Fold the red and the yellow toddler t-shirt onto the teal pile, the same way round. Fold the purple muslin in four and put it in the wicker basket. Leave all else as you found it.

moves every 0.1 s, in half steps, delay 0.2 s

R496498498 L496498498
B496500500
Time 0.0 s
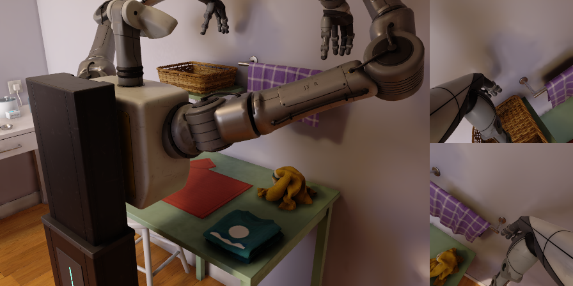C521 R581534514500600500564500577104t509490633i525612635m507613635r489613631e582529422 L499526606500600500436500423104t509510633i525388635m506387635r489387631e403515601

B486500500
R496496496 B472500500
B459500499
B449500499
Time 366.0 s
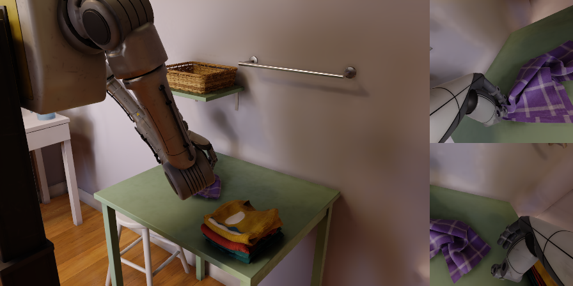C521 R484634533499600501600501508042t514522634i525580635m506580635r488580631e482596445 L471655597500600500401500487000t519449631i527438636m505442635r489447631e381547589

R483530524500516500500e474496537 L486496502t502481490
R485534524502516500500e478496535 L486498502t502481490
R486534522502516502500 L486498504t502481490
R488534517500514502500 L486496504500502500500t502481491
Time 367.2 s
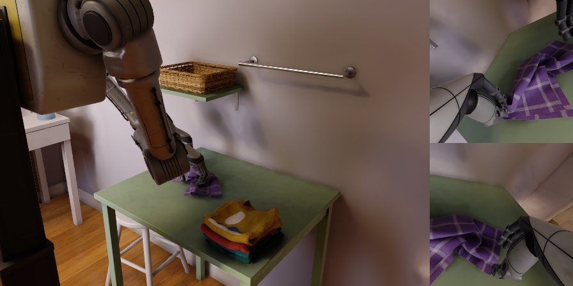C521 R477650544497600500598503480042t514522634i525580635m506580635r488580631e466595461 L465655599500600499401500489000t519449631i527438636m505442635r489447631e375546591

R502502500 Lt502481490
R504506502502498500500 Lt502481490
R506510503502494500500 Lt502481490
R508514503500492500500 Lt502481490
R508518503500492500500 Lt502481491
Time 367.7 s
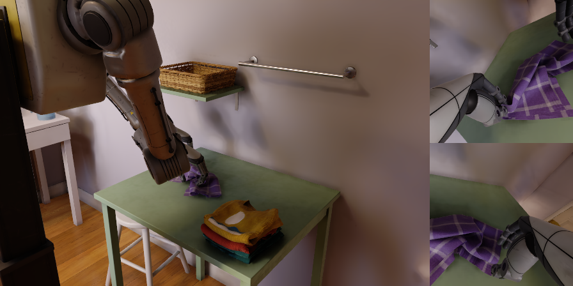C521 R478651544497600501598503481042t514522634i525580635m506580635r488580631e466595462 L465655599500600499401500489000t519449631i527438636m505442635r489447631e375546591

R506522499500494500500 Lt502481491
R502522498500496502500 Lt502481490
R500522498 Lt502481490
R500520498 Lt502481490
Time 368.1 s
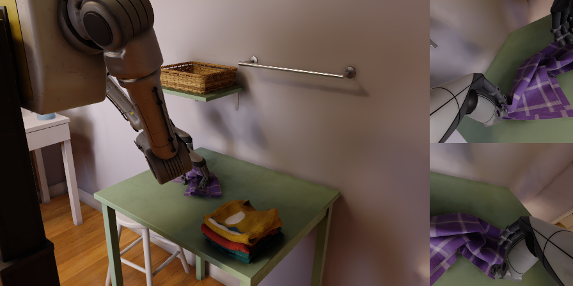C521 R479655545497600500599503486042t514522634i525580635m506580635r488580631e468595462 L465655599500600499401500489000t519449631i527438636m505442635r489447631e375546591

R500518496 Lt502481490
R500514498 Lt502481491
R500508498 Lt502481491
R500504498 Lt502481490
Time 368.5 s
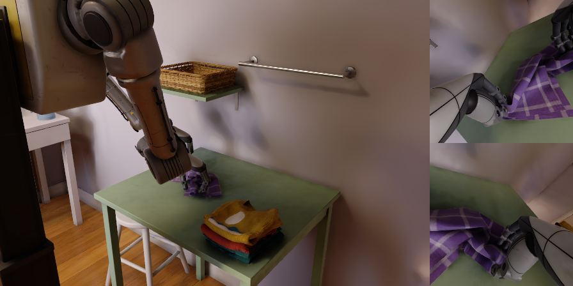C521 R479659545496600500599504487042t514522634i525580635m506580635r488580631e467595462 L465655599500600499401500489000t519449631i527438636m505442635r489447631e375546591

Lt502481490
Lt502481490
Lt502481490
Rt500502500m500499500r500499500 Lt502481491
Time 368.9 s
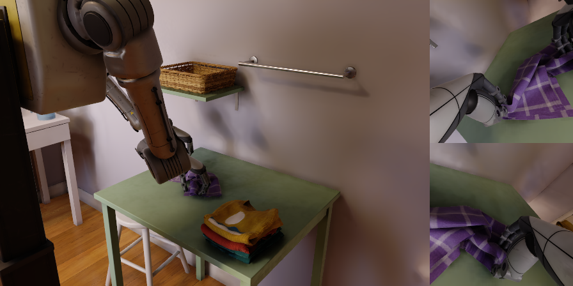C521 R479661546496600500599504487042t514522634i525580635m506580635r488580631e467595462 L465655599500600499401500489000t519449631i527438636m505442635r489447631e375546591

Rt501505500i500497500m500496500r500496500 Lt502481491
Rt501506500i500496500m500495500r500495500 Lt502481490
Rt501505500m500495500r500495500 Lt502481490
Rt501504500i500496500m500495500r500495500 Lt502481490
Rt501504500i500496500m500495500r500495500 Lt502481490
Rt501504500i500496500m500495500r500495500 Lt502481490
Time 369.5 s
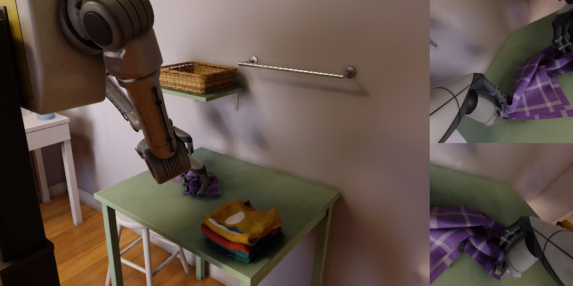C521 R479661546496600500599504487031t515528634i525576635m506574635r488574631e467595462 L465655599500600499401500489000t519449631i527438636m505442635r489447631e375546591

Rt501504500i500496500m500495500r500495500 Lt502481491
Rt501504500i500496500m500495500r500495500 Lt502481491
Rt501504500i500496500m500495500r500495500 Lt502481490
Rt501504500i500496500m500494500r500495500 Lt502481490
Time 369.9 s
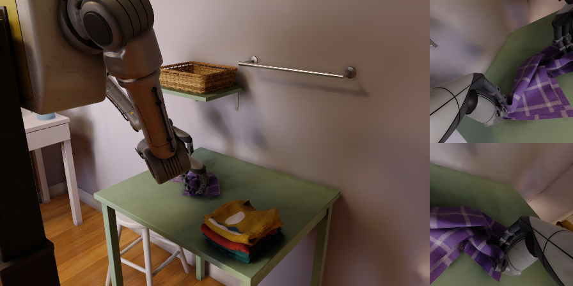C521 R479661546496600500599504487021t516533634i525571635m506568636r488568631e467595462 L465655599500600499401500489000t519449631i527438636m505442635r489447631e375546591

Rt501504500i500496500m500494500r500495500 Lt502481490
Rt501504500i500496500m500494499r500495500 Lt502481490
Rt501504500i500496500m500494499r500495500 Lt502481491
Rt501504500i500496500m500495500r500495500 Lt502481491
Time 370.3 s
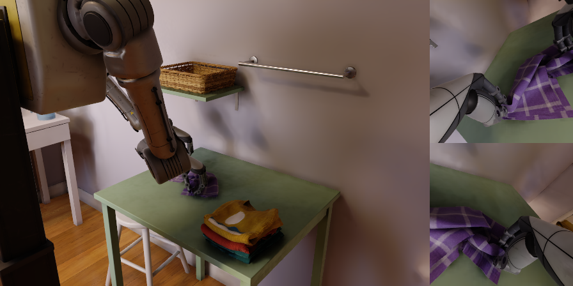C521 R479661546496600500599504487011t516537634i525566635m506562636r488562631e467595462 L465655599500600499401500489000t519449631i527438636m505442635r489447631e375546591

Rt501504500i500496500m500495500r500495500 Lt502481490
Rt501505500i500496500m500495500r500495500 Lt502481490
Rt501505500i500495500m500495500r500495500 Lt502481490
Rt501507500i500495500 Lt502481490
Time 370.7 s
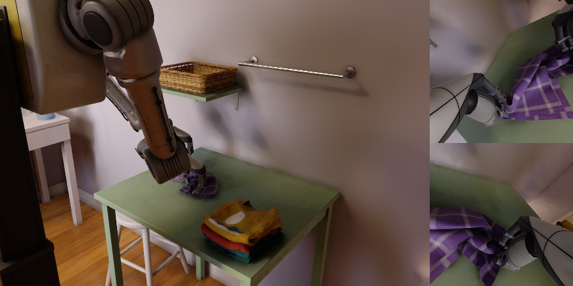C521 R479661546496600500599504487001t517541635i525561635m506555636r488555632e467595462 L465655599500600499401500489000t519449631i527438636m505442635r489447631e375546591

Rt501503499i500494500 Lt502481491
Ri500493499 Lt502481491
Rt501509498i499495499m500495498 Lt502481490
Rt503522493i498491496m500493496 Lt502481490
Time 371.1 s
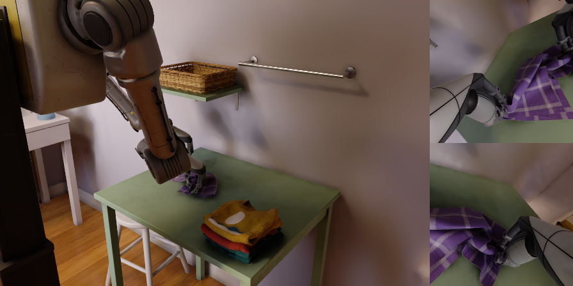C521 R479661546496600500599504487000t517540636i525559637m507555637r488551632e467595462 L465655599500600499401500489000t519449631i527438636m505442635r489447631e375546591

Rt504533487i496487493m499490494 Lt502481490
Rt505538483i496482491m498487492 Lt502481490
Rt505537484i496482492 Lt502481491
Rt505535484 Lt502481491
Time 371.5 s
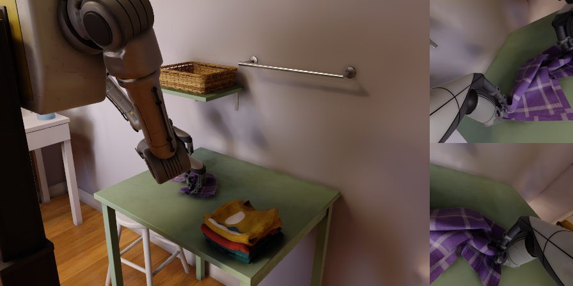C521 R479661546496600500599504487000t517541636i524557636m507556638r488551632e467595462 L465655599500600499401500489000t519449631i527438636m505442635r489447631e375546591

Rt504534484i500479491m503489494r500501500 Lt502481490
Rt504533485 Lt502481490
Rt504533485 Lt502481490
Rt504533485 Lt502481490
Rt504532485 Lt502481490
Rt504532485 Lt502481491
Rt504532485 Lt502481491
Rt504532485 Lt502481490
Rt504532485 Lt502481490
Rt504532485 Lt502481490
Rt504532485 Lt502481490
Rt504532485 Lt502481491
Rt504532485 Lt502481491
Rt504532485 Lt502481490
Rt504532485 Lt502481490
Rt504532485 Lt502481490
Rt504532485 Lt502481490
Rt504532485 Lt502481491
Rt504532485 Lt502481491
R499494494502498498500t504532485e510498499 L498496496t502481490
R497486490502496498500t504532485 L497494494t502481490
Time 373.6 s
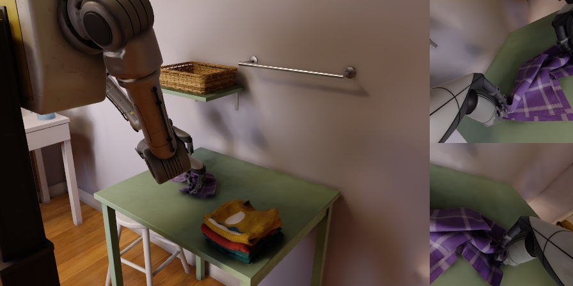C521 R479661546496600500599504487000t518545635i524559637m502553636r488550631e467595462 L465655599500600499401500489000t519449631i527438636m505442635r489447631e375546591

R493476487500492498500t504532485 L495490490t502481490
R488470483500490498500t504532485 L493486489502498500500t502481490
R488468481500488498500t504532485 L489482487t502481491
R488466479500488498500t504532485 L488480485500498500500t502481491
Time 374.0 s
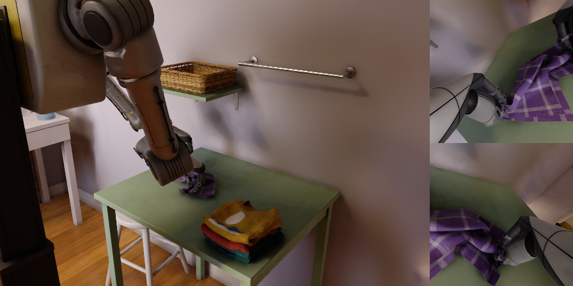C521 R478658544498600500599502490000t518545635i524559637m502553636r488550631e468595460 L464654598500600499401500489000t519449631i527438636m505442635r489447631e374546591

R486468479500490498500t504532485 L489478487500496500500t502481490
R486468479500490498500t504532485 L489478487t502481490
R486468479500490498500t504532485 L489478487t502481490
R485470477500490498500t504532485 L489476487498498500500t502481490
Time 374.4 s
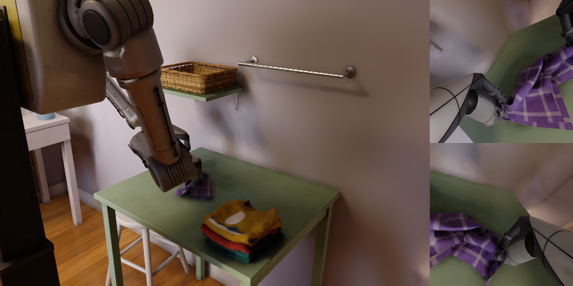C521 R475652540499600500600501498000t518545635i524559637m502553636r488550631e470597455 L462650596500600500401500486000t519449631i527438636m505442635r489447631e371542593

R483470478500488500500t504532485e514500484 L488474485t502481490
R483470478500488500500t504532485 L484474486500498500500t502481491
R483472478500488500500t504532485 L484474486t502481491
R483472476498490500500t504532485 L485470488500498500500t502481490
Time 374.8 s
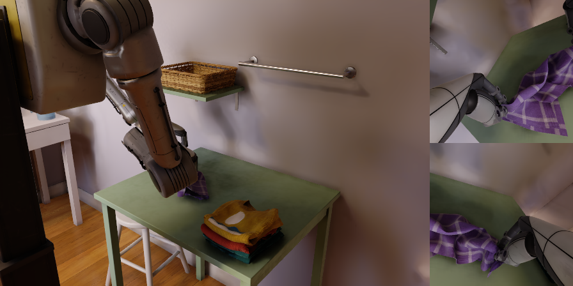C521 R472645536500600500600500506000t518545635i524559637m502553636r488550631e472598450 L459645594500600499401500485000t519449631i527438636m505442635r489447631e368538595

R483472476498490500500t504532485 L485468488t502481490
R481472476500490500500t504532485 L485468488500498502500t502481490
R483472476500490500500t504532485 L484468486t502481490
R485470477500490500500t504532485 L487466487500498500500t502481491
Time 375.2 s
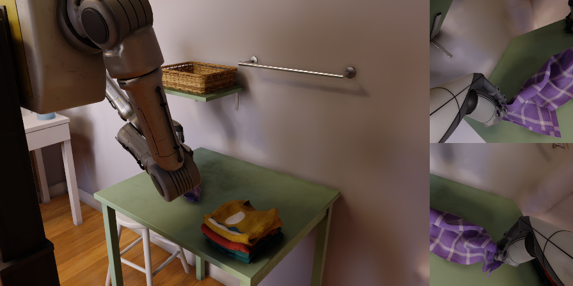C521 R469640532500600500599500513000t518545635i524559637m502553636r488550631e473598446 L456640592501600500401501484000t519449631i527438636m505442635r489447631e364533597

R486468479500490500500t504532485e513498493 L487468487t502481491
R484468482500490500500t504532485 L487466489t502481490
R486466481500492500500t504532485 L487466489t502481490e499464508
R488466483500494500500t504532485e489506493 L489466489t502481490e497464508
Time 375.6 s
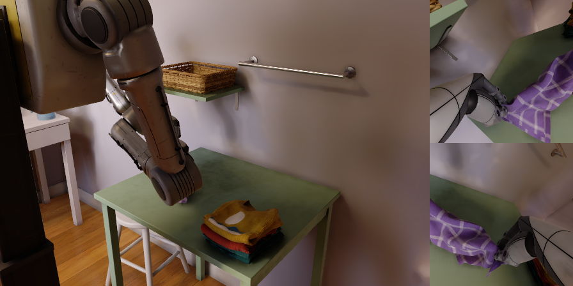C521 R465633527501600500598499522000t518545635i524559637m502553636r488550631e475599442 L452633589500600500402500482000t519449631i527438636m505442635r489447631e361527598

R488466483498494502500t504532485e464510488 L489464489t502481490
R488464483498494500500t504532485e450512483 L489464489t502481491
R486464485500494500500t504532485e446512484 L487462491t502481491
R488464485502494500500t504532485e448510486 L489464491t502481490
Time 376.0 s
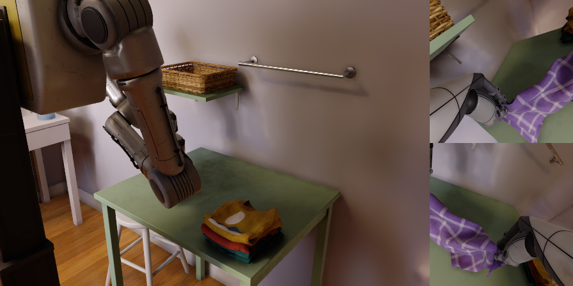C521 R462626524500600500596500527000t518545635i524559637m502553636r488550631e472600440 L450626587500600500402500482000t519449631i527438636m505442635r489447631e359520600

R490464485500494500500t504532485e451508489 L491462493t502481490
R492464485500496498500t504532485e453506495 L491464491t502481490
R491468489500496498500t504532485e457504497 L493466493t502481490
R491472491500496500500t504532485e464502500 L493470493t502481491
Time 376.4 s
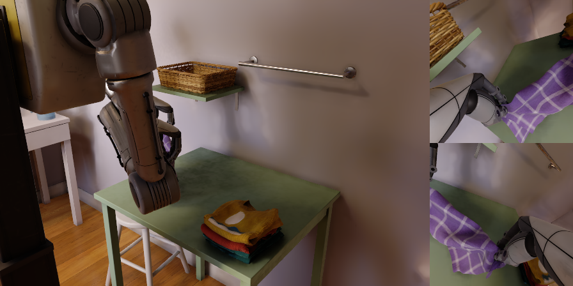C521 R460619522500600500595500531000t518545635i524559637m502553636r488550631e461602437 L448619586500600500402500482000t519449631i527438636m505442635r489447631e356513601

R493478493500496500500t504532485e472500501 L495476492t502481491
R495482492t504532485e480500502 L495482494t502481490
R499488494t504532485e488500501 L498488496t502481490
Rt504532485 L500494498t502481490
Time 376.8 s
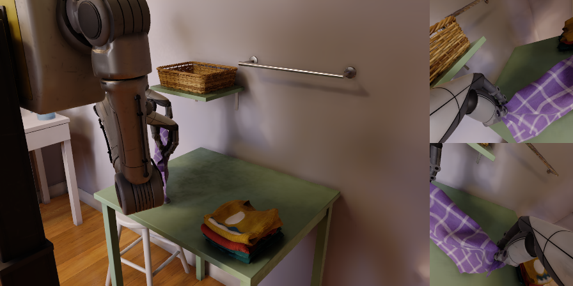C521 R458612520500600500594500534000t518545635i524559637m502553636r488550631e453603436 L446612585500600500402500482000t519449631i527438636m505442635r489447631e355508601

Rt504532485 Lt502481490
Rt504532485 Lt502481491
Rt504532485 Lt502481491
Rt504532485 Lt502481490
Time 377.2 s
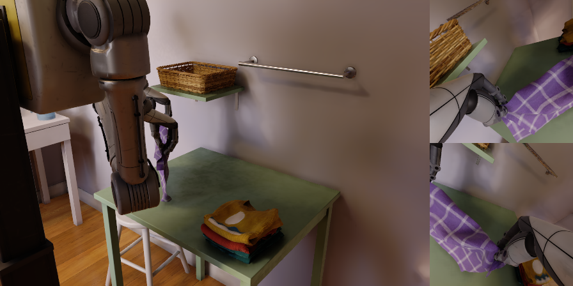C521 R458611519500600500594500535000t518545635i524559637m502553636r488550631e451602436 L446611585500600500402500482000t519449631i527438636m505442635r489447631e354506601

Rt504532485 Lt502481490
Rt504532485 Lt502481490
Rt504532485 Lt502481490
Rt504532485 Lt502481491
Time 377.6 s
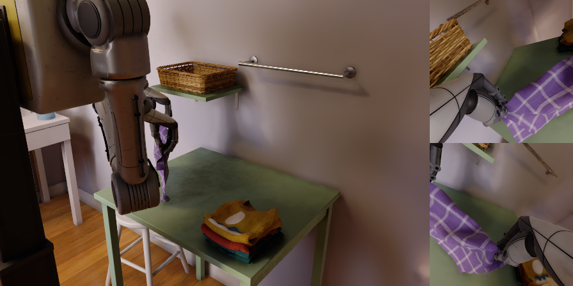C521 R458611519500600500594500535000t518545635i524559637m502553636r488550631e451602436 L446611585500600500402500482000t519449631i527438636m505442635r489447631e354506601

Rt504532485 Lt502481491
Rt504532485 Lt502481490
Rt504532485 Lt502481490
Rt504532485 Lt502481490
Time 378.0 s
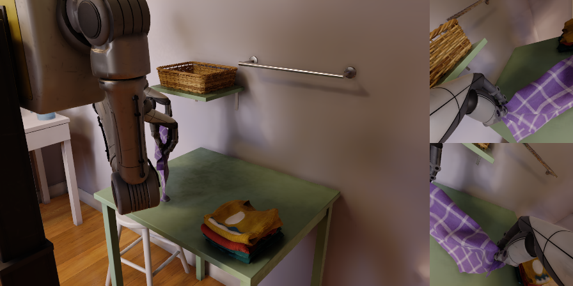C521 R458611519500600500594500535000t518545635i524559637m502553636r488550631e451602436 L446611585500600500402500482000t519449631i527438636m505442635r489447631e354506601

Rt504532485 Lt502481490
Rt504532485 Lt502481491
Rt504532485 Lt502481491
Rt504532485 Lt502481490
Rt504532485 Lt502481490
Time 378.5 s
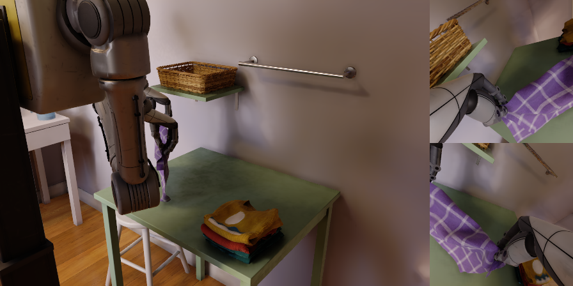C521 R458611519500600500594500535000t518545635i524559637m502553636r488550631e451602436 L446611585500600500402500482000t519449631i527438636m505442635r489447631e354506601

Rt504532485 Lt502481490
Rt504532485 Lt502481490
Rt504532485 Lt502481491
Rt504532485 Lt502481491
Rt504532485 Lt502481490
Rt504532485 Lt502481490
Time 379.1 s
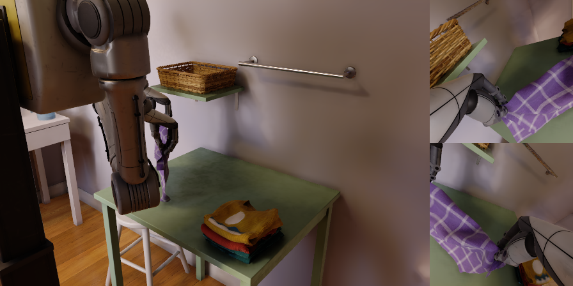C521 R458611519500600500594500535000t518545635i524559637m502553636r488550631e451602436 L446611585500600500402500482000t519449631i527438636m505442635r489447631e354506601

Rt504532485 Lt502481490e494514499
Rt504532485 Lt502481490e477530496
Rt504532485 Lt502481491e463548492
Rt504532485 Lt502481491e463552490
Rt504532485 Lt502481490e464554488
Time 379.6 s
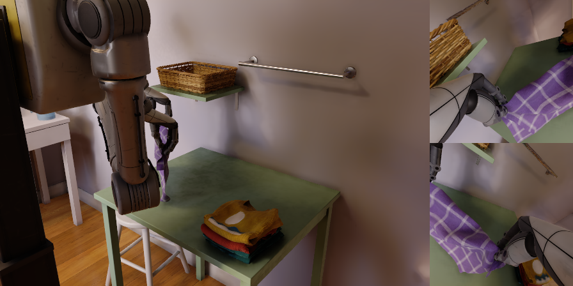C521 R458611519500600500594500535000t518545635i524559637m502553636r488550631e451603436 L446611585500600500402500482000t519449631i527438636m505442635r489447631e352509600

Rt504532485 Lt502481490e464558486
Rt504532485 L502498496t502481490e466564482
Rt504532485 Lt502481490e467570477
Rt504532485 Lt502481491e469568475
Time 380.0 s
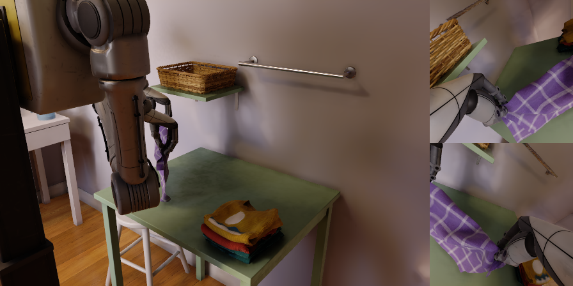C521 R458611519500600500594500535000t518545635i524559637m502553636r488550631e451603436 L446611585500600499402500482000t519449631i527438636m505442635r489447631e344520598

Rt504532485 Lt502481491e480548482
Rt504532485 L500498498t502481490
Rt504532485 Lt502481490
Rt504532485 Lt502481490
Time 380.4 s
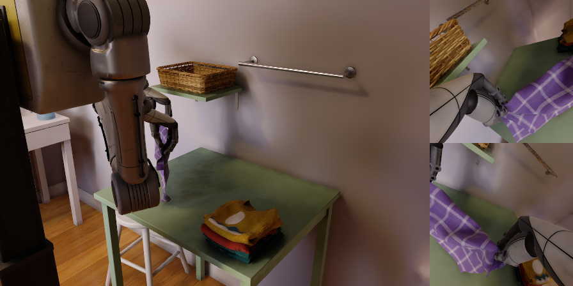C521 R458611519500600500594500535000t518545635i524559637m502553636r488550631e451603436 L446611585500600499402500482000t519449631i527438636m505442635r489447631e338533594

Rt504532485 Lt502481490
Rt504532485 Lt502481491
Rt504532485 Lt502481491
Rt504532485 Lt502481490
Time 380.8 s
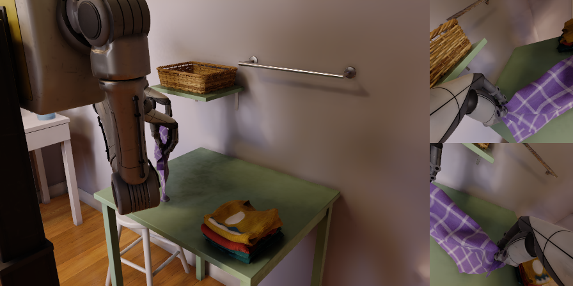C521 R458611519500600500594500535000t518545635i524559637m502553636r488550631e451603436 L446611585500600500402500482000t519449631i527438636m505442635r489447631e338533593

Rt504532485 Lt502481490
Rt504532485 Lt502481490
Rt504532485 Lt502481490
Rt504532485 Lt502481491
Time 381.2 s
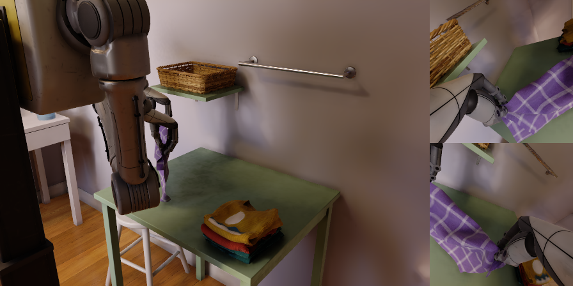C521 R458611519500600500594500535000t518545635i524559637m502553636r488550631e451603436 L446611585500600500402500482000t519449631i527438636m505442635r489447631e338533593

Rt504532485 Lt502481491
Rt504532485 Lt502481490
Rt504532485 Lt502481490
Rt504532485 Lt502481490
Rt504532485 Lt502481490
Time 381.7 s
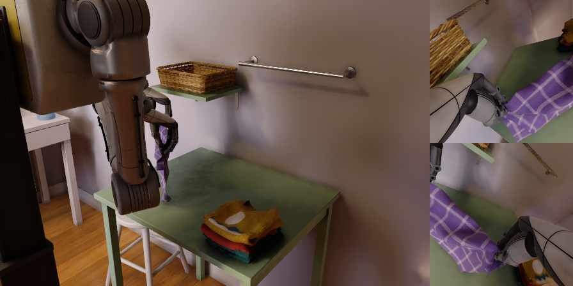C521 R458611519500600500594500535000t518545635i524559637m502553636r488550631e451603436 L446611585500600500402500482000t519449631i527438636m505442635r489447631e338533593

Rt504532485 Lt502481491
Rt504532485 Lt502481491
Rt504532485 Lt502481490
Rt504532485 Lt502481490
Rt504532485 Lt502481490
Rt504532485 Lt502481490
Rt504532485 Lt502481491
R504494500500496502500t504532485 L498498496t502481491
R512484501501494506500t504532485 L496498496t502481490
R523474504503492512500t504532485 L491498495t502481490
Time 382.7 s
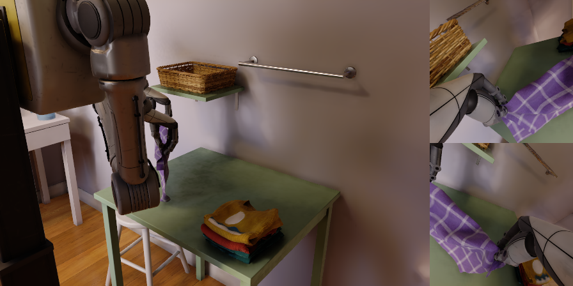C521 R458611519500600500594500535000t518545635i524559637m502553636r488550631e451603436 L446611585500600500402500482000t519449631i527438636m505442635r489447631e338533593

R531466505504488514500t504532485e507496513 L489498495t502481490
R531464505502488514500t504532485e500496518 L487498493t502481490
R527468505502488514500t504532485e492496521 L489498493t502481491
R521474504503492510500t504532485e490498519 L491498495t502481491
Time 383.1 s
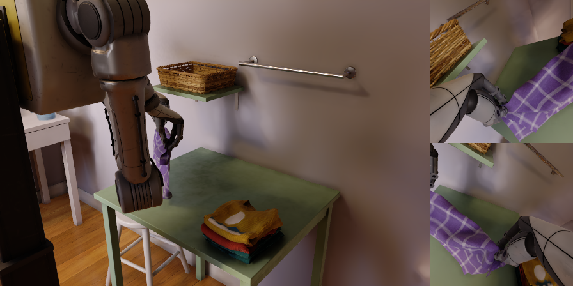C521 R462606521493600501591506541000t518545635i524559637m502553636r488550631e453602438 L444611585500600500402500482000t519449631i527438636m505442635r489447631e336533593

R516480502503494506500t504532485e490498515 L494498497t502481490
R508488499500496504500t504532485 Lt502481490
R504496498t504532485 Lt502481490
Rt504532485 Lt502481490
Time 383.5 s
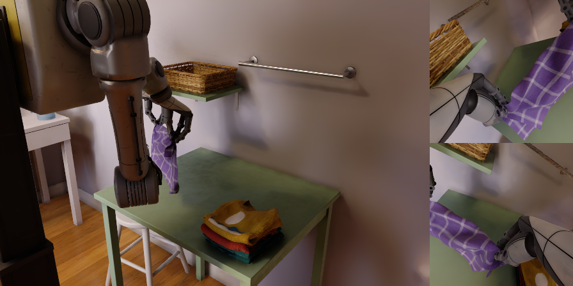C521 R466601522485599501587513547000t518546635i524559637m502553636r488550631e451602441 L442611584500600500402500482000t519449631i527438636m505442635r489447631e334532593

Rt504532485 Lt502481491
Rt504532485 Lt502481491
Rt504532485 Lt502481490
Rt504532485 Lt502481490
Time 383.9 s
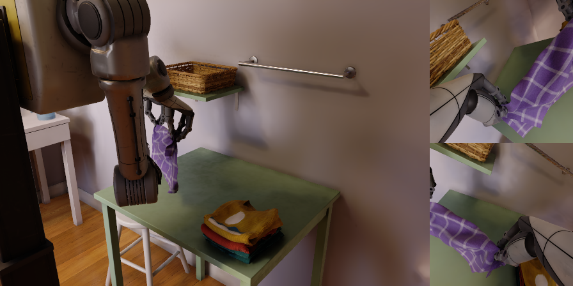C521 R466600522484599501587514547000t518546635i524559637m502553636r488550631e451602442 L442611584500600500402500482000t519449631i527438636m505442635r489447631e334532593

Rt504532485 Lt502481490
Rt504532485 Lt502481490
Rt504532485 Lt502481491
Rt504532485 Lt502481491
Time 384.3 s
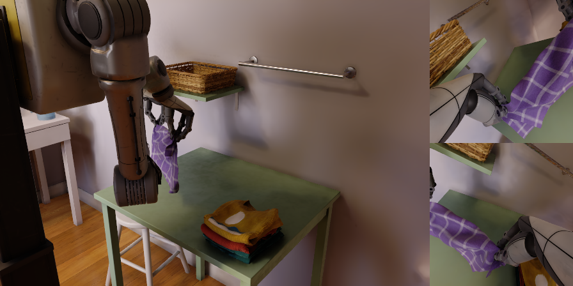C521 R466600522484599501587514547000t518546635i524559637m502553636r488550631e451602442 L442611584500600500402500482000t519449631i527438636m505442635r489447631e334532593

Rt504532485 Lt502481490
R500508498500502500500t504532485e510500497 L500508496t502481490
R502520498t504532485e513502489 L502522496t502481490
R504538498498504498500t504532485e516504480 L504538498t502481490
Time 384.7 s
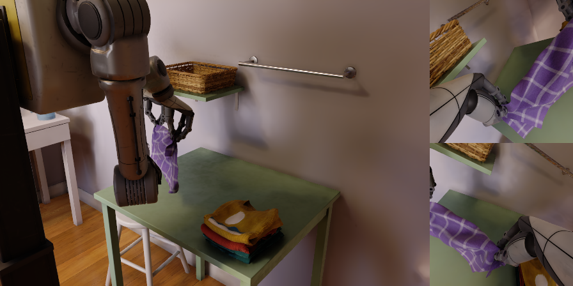C521 R466600522484599501587514547000t518546635i524559637m502553636r488550631e451602442 L442611584500600500402500482000t519449631i527438636m505442635r489447631e334532593

R508552499498506498500t504532485e519504476 L508550499t502481491
R518554500498506498500t504532485e519502476 L516554500500498500500t502481491
R528550501498506498500t504532485e516500480 L528548501t502481490
R536548502498506496500t504532485e516500484 L534544502502498500500t502481490
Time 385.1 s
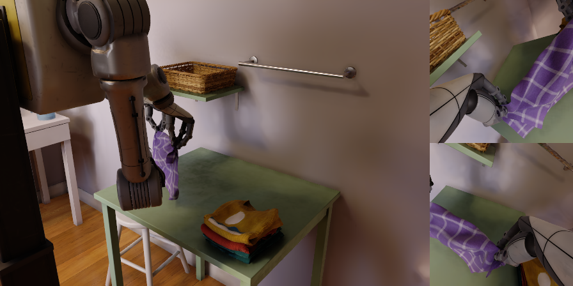C521 R467606522485599500588514545000t518546635i524559637m502553636r488550631e454602438 L442617584500600500402500482000t519449631i527438636m505442635r489447631e336538591

R539546504500504496500t504532485e519500488 L536542502502498500500t502481490
R541544504500504496500t504532485e519500490 L536540502t502481490
R541544504500504496500t504532485e519500492 L536536502500498500500t502481491
R541542504500504496500t504532485e521500494 L536536502t502481491
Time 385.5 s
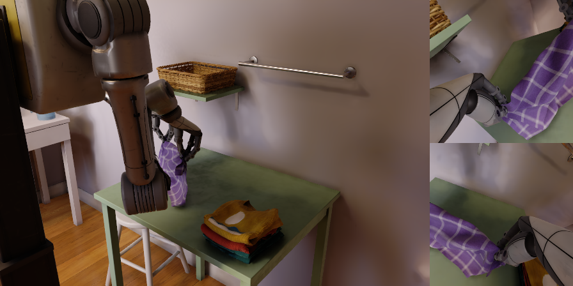C521 R474619524487599498591513541000t518546635i524559637m502553636r488550631e458602434 L449629585500600500402500481000t519449631i527438636m505442635r489447631e343547589

R543540503500504496500t504532485e522498496 L536534502502498500500t502481490
R545540503500504496500t504532485e522498498 L537534504t502481490
R545540505500504496500t504532485e536496498 L537532504t502481490
R545538505500504496500t504532485e562490497 L538530502500498500500t502481490
